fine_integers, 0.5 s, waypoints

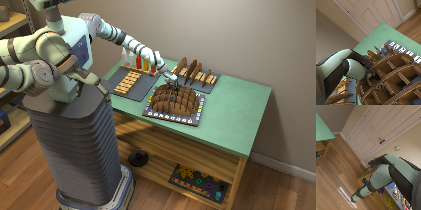R 335 -353 601, 0 0 -100, 100 0 0, 81, tips 13 -10 103, 18 89 104, 3 90 105. L 433 322 139, 7 -3 -100, -100 0 -7, 1, tips 13 -34 104, 18 -47 104, 3 -48 105. Base. Camera 722 -965 1190, -21 72 -67, 96 28 0
33465,-35316,60057,-22213,-22208,47,8060,1260,-1034,10330,1784,8898,10428,338,8962,10528,43337,32177,13888,-22005,21985,-1040,69,1256,-3405,10408,1824,-4714,10429,267,-4753,10508,0,0,0

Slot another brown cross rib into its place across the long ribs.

33560,-35275,60048,-22205,-22204,-2,8060,1258,-1031,10331,1785,8895,10429,337,8960,10529,43274,32184,12408,-21855,22029,-1091,0,1532,-4863,9792,1728,-4128,10175,360,-4253,10433,-31,22,-3
